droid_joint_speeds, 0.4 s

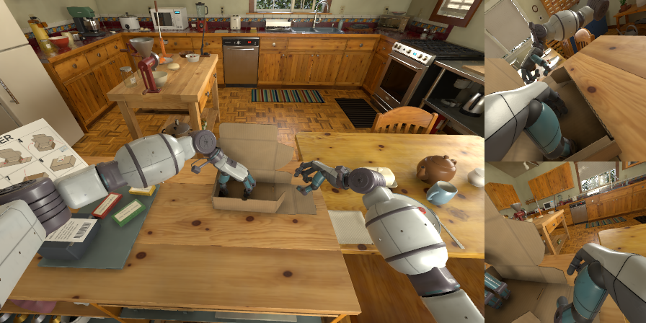R joints 41 31 -23 92 67 -54 26, 752 -122 44, -7 73 -68, 100 9 -1, 33, tips 24 21 138, 24 96 140, 8 54 93. L joints 72 43 -68 90 94 -62 -52, 685 117 23, 1 0 -100, -6 100 0, 61, tips 21 -17 153, 30 -98 155, 6 -98 154. Torso joints 524. Base. Head 9 41. Camera 159 12 648, 75 11 -66, 15 -99 0

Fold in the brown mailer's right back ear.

[0.04, -0.06, -0.07, -0.07, 0.26, -0.11, -0.33, 0.72, 0.000, 0.000, 0.000, 0.000, 0.000, 0.000, 0.000, 0.000, 0.000, 0.00, 0.00, 0.00, 0.01, -0.01, 0.00, 0.01, 0.52, 0.000, 0.000, 0.000, 0.000, 0.000, 0.000, 0.000, 0.000, 0.000, 0.000, 0.000, 0.000, 0.000, 0.00, 0.00]
